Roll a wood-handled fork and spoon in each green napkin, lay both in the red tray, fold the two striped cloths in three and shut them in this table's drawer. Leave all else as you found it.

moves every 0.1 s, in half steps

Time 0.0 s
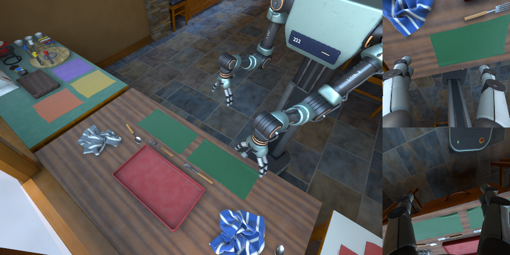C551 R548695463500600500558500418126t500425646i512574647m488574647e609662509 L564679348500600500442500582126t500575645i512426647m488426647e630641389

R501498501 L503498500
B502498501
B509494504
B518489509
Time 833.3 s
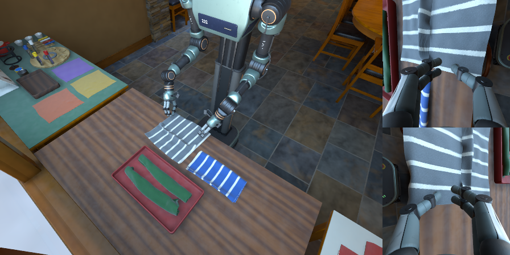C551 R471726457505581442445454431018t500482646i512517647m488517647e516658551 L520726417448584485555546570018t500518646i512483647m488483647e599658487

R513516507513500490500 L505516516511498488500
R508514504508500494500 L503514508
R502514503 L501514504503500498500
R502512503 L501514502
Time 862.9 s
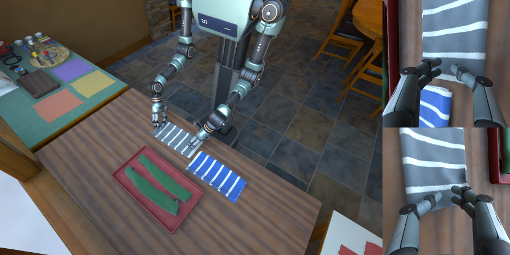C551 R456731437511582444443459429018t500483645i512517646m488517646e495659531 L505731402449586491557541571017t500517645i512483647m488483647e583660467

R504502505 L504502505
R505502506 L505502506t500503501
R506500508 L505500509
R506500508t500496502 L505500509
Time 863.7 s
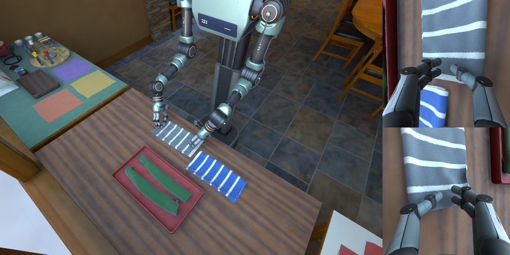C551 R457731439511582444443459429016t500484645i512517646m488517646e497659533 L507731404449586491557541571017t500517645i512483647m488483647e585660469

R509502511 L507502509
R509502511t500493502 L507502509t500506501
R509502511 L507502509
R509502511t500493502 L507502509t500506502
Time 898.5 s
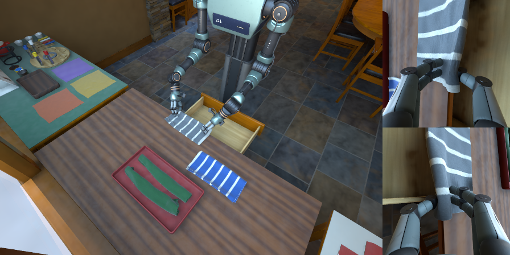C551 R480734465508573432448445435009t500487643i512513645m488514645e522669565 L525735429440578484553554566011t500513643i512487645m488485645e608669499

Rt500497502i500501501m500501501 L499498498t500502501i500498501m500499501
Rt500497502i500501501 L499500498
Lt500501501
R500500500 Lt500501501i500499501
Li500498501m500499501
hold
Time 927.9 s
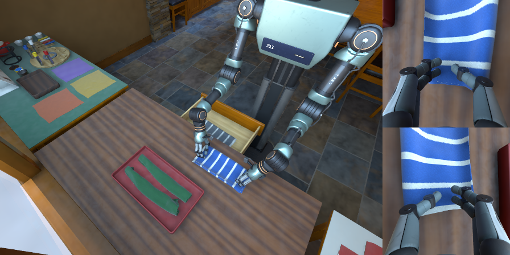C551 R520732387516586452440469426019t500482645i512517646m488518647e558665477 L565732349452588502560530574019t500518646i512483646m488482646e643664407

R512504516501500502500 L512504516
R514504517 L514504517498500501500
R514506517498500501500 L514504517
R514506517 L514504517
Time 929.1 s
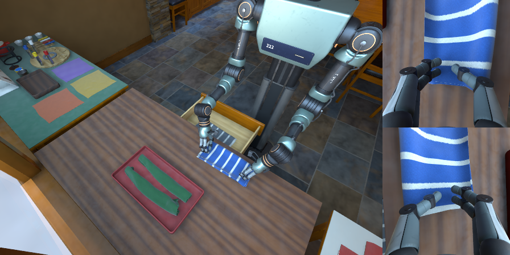C551 R527732394515586450441468426019t500482645i512517646m488518647e566668485 L571732357451587501559532574019t500519645i512483646m488482646e650667417

R514506517 L514504517t500505502
R515506519498500501500 L515504519
R515504519 L515504519
R516504520 L516504520
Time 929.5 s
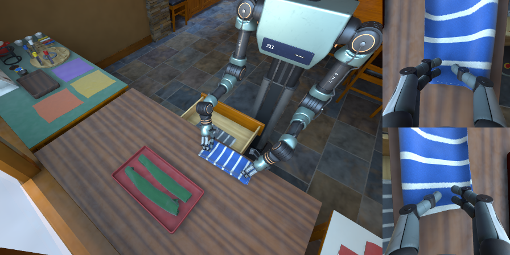C551 R529732397514585450441467427019t500482645i512517646m488518647e569668489 L574732360451587500559533574019t500518645i512483646m488482646e653668421

R515504519 L516504520
R516506520 L516504520
R516504520 L516504520
R518504519 L515504522500500500500
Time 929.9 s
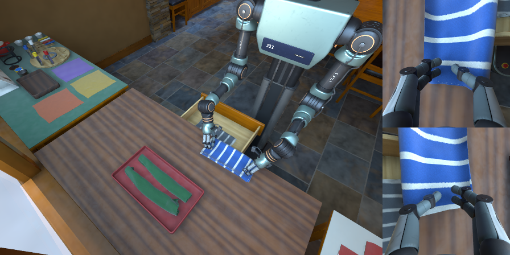C551 R531731400514585450441466427019t500482645i512517646m488518647e571669492 L576732364451587500559533574019t500518645i512483646m488482646e655669424

R518504519 L515504522
R516504520 L517504522498500501500
R516504520498498501500 L517504522
R516504520 L517504522
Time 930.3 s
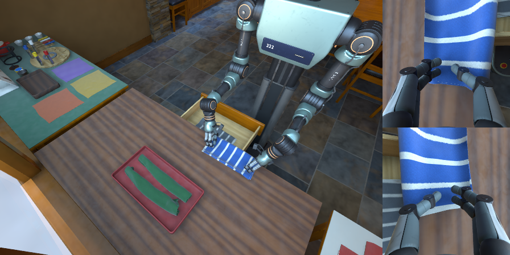C551 R534731404514585449441466427019t500481645i512517646m488518647e574669495 L579731367450587499558534574019t500518645i512483646m488482646e658669429

R516504520 L517504522
R515504519 L516504520
R511504514t500494502 L511504517
hold
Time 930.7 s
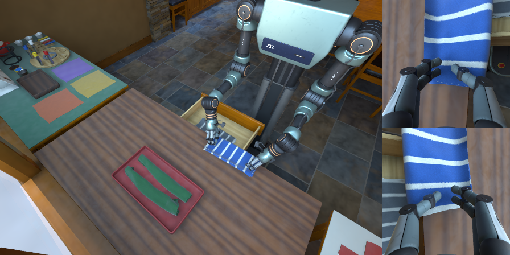C551 R536731407514585449441465427019t500481645i512517646m488518647e577669498 L582731370450587499558534574019t500518645i512483646m488482646e660669432

hold
hold
hold
R505494506500500503500t500495502 L504492505500502503500
R506484508498500504500t500492501i500503500m500503500 L505482506499502506500t500509501i500497500m500497500
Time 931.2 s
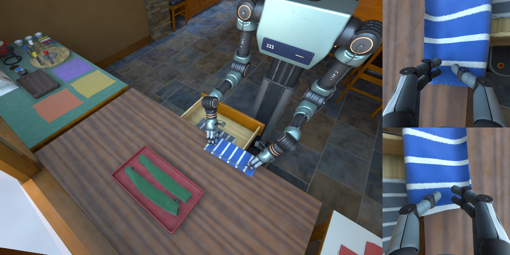C551 R536731407514585449442465427020t500480646i512517646m488518647e577669498 L582731371450586500559534573020t500520646i512483646m488482646e661669432

R509474508493500508500t500492501 L506472508493502511500
R510468510487500510500t500497499i500504500m500503500 L507468509487500513500t500502499i500495500m500496500
R513468513484500512500t500500499i500504500m500504500 L511468514484500512500t500499499i500496500m500496500
R514474517484500512500t500500499i500505500m500505500 L512474518484500512500t500500499i500494500m500495500
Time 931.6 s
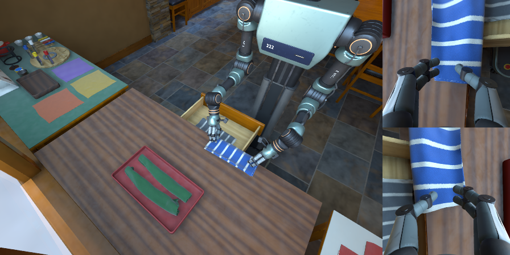C551 R538726409508582443444457429030t500474646i512521646m488521647e583669503 L583725372443582494556544570030t500525646i512479646m488479647e665668438

R516482520484500512500t500498499i500505500m500505500 L516482523484500512500t500502499i500495500m500495500
R521490527483500514500i500504500m500504500 L521490527483500514500t500503500i500496500m500496500
R527496534483500514500t500495500i500505500m500505500 L526496533483500514500t500505500i500495500m500495500
R530498538483500514500t500497500 L530498538483500514500m500496500
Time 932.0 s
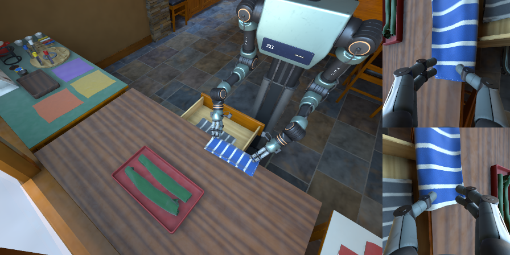C551 R542723414501575434449444435037t500472645i512527647m488526647e592666512 L587723377436576485552556564038t500528645i512474646m488473647e672666448

R530498538483500514500t500494500i500506500m500507500 L531498539483500514500t500506500i500493500m500494500
R526500533484500512500t500497500i500504500m500504500 L526500533484500512500t500503500i500496500m500496500
R523512525484500512500t500494500i500506500m500506500 L521512527484500512500t500506500i500494500m500494500
R518526519483500511500t500497500i500504500m500503500 L516526520486500514500t500504500m500496500
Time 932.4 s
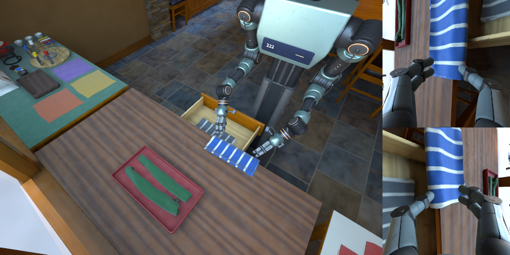C551 R547723420494567426455432442048t500467646i512532647m488532647e599661522 L592723384429567477546568557049t500533645i512468646m488468647e679661458

R512536516483500511500t500494500i500506500m500506500 L512538516486500514500t500506500i500494500m500494500
R507540512486500511500t500496500i500504500m500504500 L509540511486500511500i500496500m500496500
R503538508490500510500t500496500i500504500m500504500 L506538508488500507500t500504500i500496500m500496500
R502530503494500505500t500497500i500504500m500504500 L504530502494500505500t500503500i500497500m500497500
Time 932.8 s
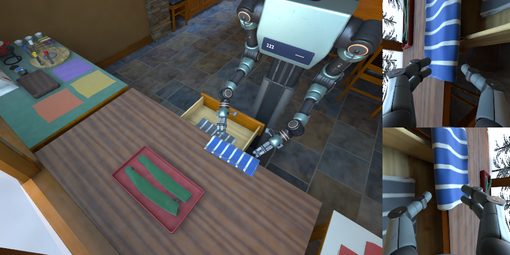C551 R549731422489558420460423450058t500462646i512537647m488537647e600661524 L594731387424559471540577550059t500539645i512463646m488463647e682660459

R499524498495500504500t500497500i500503500m500503500 L499522498495500504500
R498522497497500502500t500497500i500503500m500503500 L496520495497500502500t500502500i500497500m500497500
R494518492497500502500 L494518492497500502500t500502500i500498500
R494514492497500502500 L493516491497500502500
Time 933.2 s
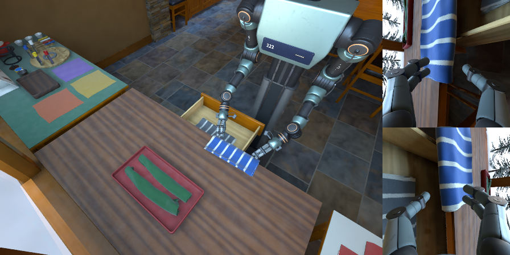C551 R548736422488556418462421452065t500458646i512540647m488540647e598662523 L594735385423556469538579548065t500541645i512460646m488460647e681662456

R495508494
hold
R500498500
hold
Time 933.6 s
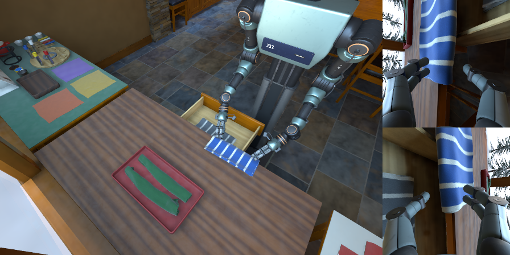C551 R548737421488555417462420453065t500458646i512541647m488541647e597662522 L593737385423555469538580547066t500542645i512459646m488459647e680662455

R500500500 L500500500
R495500494498500501500 L495502494498500501500
R490502487t500499500i500501500m500501500 L490504487i500499500
R488502484497500502500 L488502484497500502500
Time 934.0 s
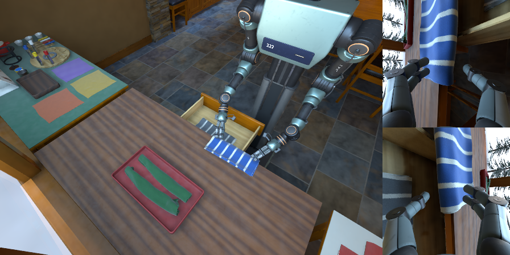C551 R547737420487554417463420453066t500458646i512541647m488541647e596663521 L592737384422554468537580547066t500542645i512459646m488459647e680663454

R488502484 L488502484
R486500483 L486502483
R486500483 L485500481
R485500481 L485500481
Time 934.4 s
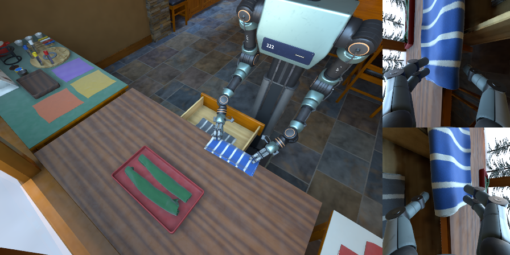C551 R544737416487553416463419454067t500457645i512541647m488541647e593664518 L589738380422553468536581546066t500542645i512459646m488459647e677664451

R485500481 L485498481
R488500484 L489500486
R491500489 L491498489
R498498497502498499500t500505500i500496500m500496500 L496498495502500496500t500496500i500503500m500503500
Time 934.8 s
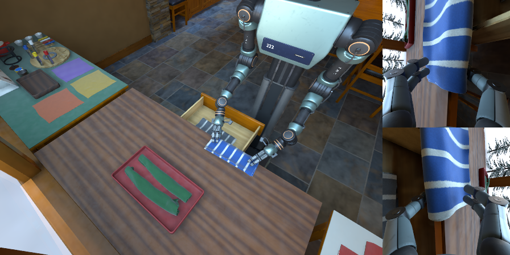C551 R541738413487553417463419454067t500457645i512541647m488541647e591666515 L587738377422554468536581546066t500542645i512459646m488459647e675665448

R500496500505498496500t500503500i500497500m500497500 L500498500503500495500t500497500
R501496502506500495500t500504500i500497500m500497500 L501496502506500495500t500496500i500503500m500503500
R501498502508500494500t500511498i500491499m500491499 L502496503508500494500t500489498i500509499m500509499
R502496503508500494500t500501500i500499500m500499500 L502496503508500494500t500499500i500501500m500501500
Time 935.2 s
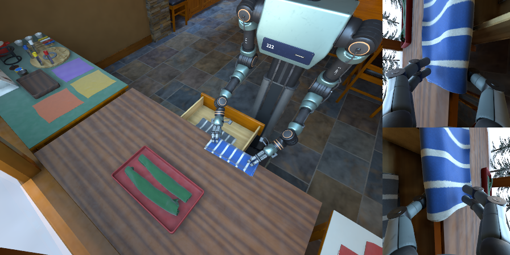C551 R541738413489557419461422450057t500463645i512537646m488537647e590666515 L586737377424558470540577549057t500537645i512463646m488463646e675666448

R501496502508500494500t500507499i500494499m500494499 L502498503508500494500t500492499i500506499m500506499
R503496500508500494500t500507500i500495500m500495500 L501496502508500494500i500504500m500504500
R501496502509500493500t500507500 L501494502509500493500i500505500m500505500
R501494502511500491500t500505500i500496500m500496500 L501494502511500491500t500496500i500504500m500504500
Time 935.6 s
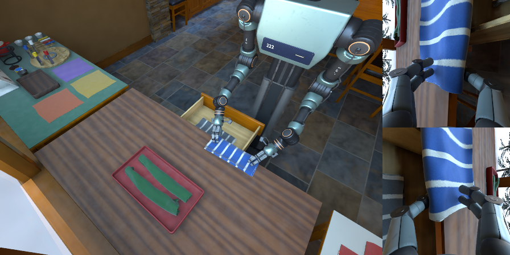C551 R542737413492563422457428446044t500469645i512531646m488531646e590666515 L587737377427563474543572554045t500531645i512468646m488469646e674666448

R501494502511500491500t500505500i500496500m500496500 L501494502511500491500t500496500i500504500m500504500
R501494502511500491500t500505499i500496500m500496500 L501494502511500491500t500495500i500504500m500504500
R502494503511500491500i500496500m500496500 L501494502511500491500t500494499i500505499m500505499
R502494503511500491500t500504499i500496499m500496499 L501494502511500491500t500501501i500500501m500500501
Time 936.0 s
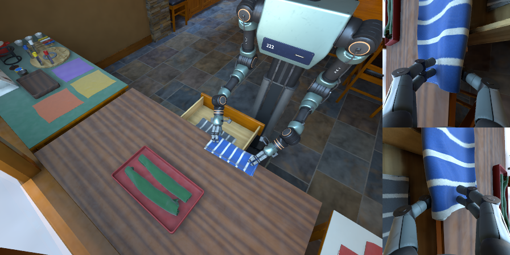C551 R542736414497569428453435440035t500474644i512527646m488527646e590666514 L587736377432570479548565559036t500526644i512473646m488473646e673666447

R502494503509500493500t500504500i500496500m500496500 L502494503509500493500t500493499i500505499m500506499
R502492503509500493500t500505499i500496499m500496499 L502494503509500493500t500495500i500504500m500504500
R502492503508500494500t500505499i500495499m500495499 L502492503509500493500t500494499i500505499m500505499
R501492502508500494500t500506499i500495499m500494499 L502492503509500493500t500495499i500505500m500505500
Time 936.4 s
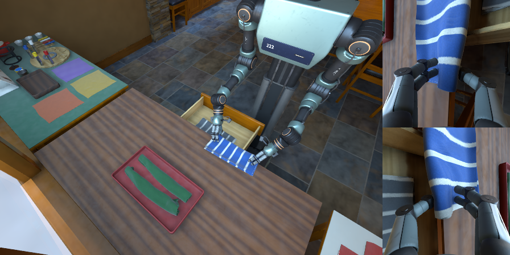C551 R542735414500574432450442436026t500479644i512522645m488522645e589667512 L588735378436575484551558564027t500521644i512477645m488477646e672666446

R502494503508500494500t500505499i500495499m500495499 L502494503508500494500t500494498i500506499m500506499
R501496502506500495500t500506499i500495500m500495500 L501496502505500496500t500493498i500506499m500506499
R501498502t500506498i500494499m500495499 Lt500493499i500506499m500506499
Rt500506498i500495499m500494499 Lt500496499
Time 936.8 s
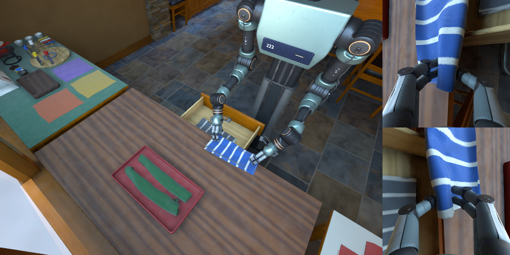C551 R543735414503576436448446434015t500485643i512516645m488517645e589667511 L588735378438577487553554566015t500515643i512483645m488483645e671667446

R501498502t500501500i500499500m500497500 Lt500500501i500500501m500501501
Rt500499502i500502502m500500501 Lt500500501i500500501
Rt500497502i500503502m500501501
hold
Rt500500501i500500501m500499500
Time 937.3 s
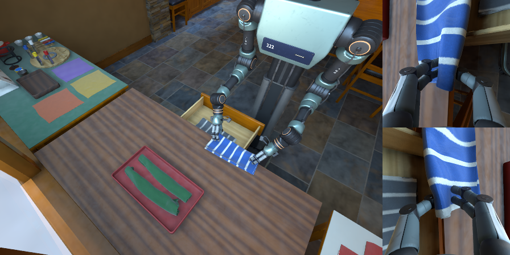C551 R543735415503576435448446434016t500483644i512517646m488516646e589667512 L588735378438577487553554566015t500515644i512484646m488484646e672667446

Ri500499500
R501500502498500501500t500500501i500499500m500500501 L501498502498500501500t500501500i500499500
R502498503t500498501 L502498503t500503501i500498501m500498501
R504498505497500502500t500502500i500498500 L504498505498500504500t500499500i500501500m500501500
R504498505t500506498i500496499m500496499 L502496506498500504500t500496499i500503499m500503499
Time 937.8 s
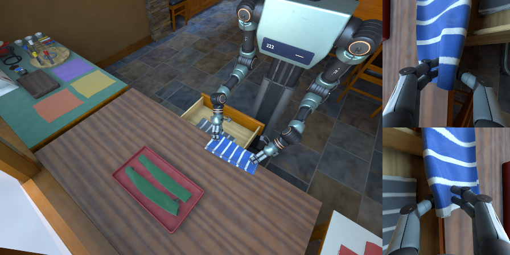C551 R543734415502576435448445434016t500483645i512516646m488517646e589667512 L588735379437577486552555565017t500517645i512483646m488483646e672666446

R504496505497500502500t500507498i500495499 L504494505495500504500t500494498i500504498m500505498
R504494505497500502500t500507498i500495499m500494498 L504494505t500494498i500505499m500505499
R505494506t500505498i500495499m500494498 L505494506t500495498m500504499
R507492505t500505498i500495499m500495499 L505494506498500501500t500495498i500504499m500504499
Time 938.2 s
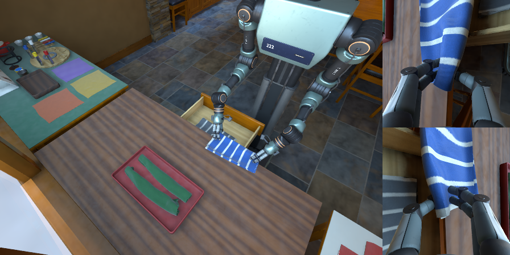C551 R544734416501575433449443436003t500491643i512510645m488512645e591666514 L589734380436575485551557564006t500511643i512487645m488488645e673666448

R505492503t500505498i500495499m500495499 L505492506t500495499i500505499m500504499
R504492505t500505498i500496499m500495499 L504492505t500495499i500505499m500504499
Rt500506498i500495498m500494498 L502494503t500495499i500505499m500504499
R501496502t500507497i500494498m500494498 L500496503t500494498i500505498m500505498
